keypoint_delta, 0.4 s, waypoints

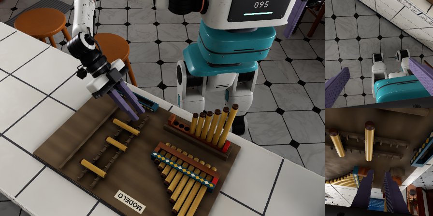R -54 673 525, 60 71 -36, 52 0 86, 23. L 457 468 693, 0 100 0, -99 0 -17, 128. Base. Camera 1668, 3 77 63, 100 -4 0

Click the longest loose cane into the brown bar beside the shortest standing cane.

R465496487441548535441548535 L500500500 B500500500
